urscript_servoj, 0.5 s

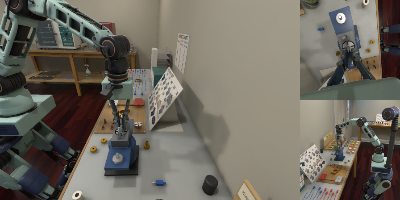R joints 4 33 -21 84 12 66 64, 552 -166 178, 0 0 -100, -100 0 0, 13. Torso joints 336. Base. Camera 631 -600 514, 6 88 -47, 100 -5 3
servoj([0.0620, 0.5700, -0.3621, 1.4609, 0.2151, 1.1504, 1.1136])
rq_move(231)
set_torso([0.336])
set_base([0.000, 0.000, 0.0000])

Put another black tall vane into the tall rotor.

servoj([0.0462, 0.5132, -0.3740, 1.3598, 0.1908, 1.3031, 1.1468])
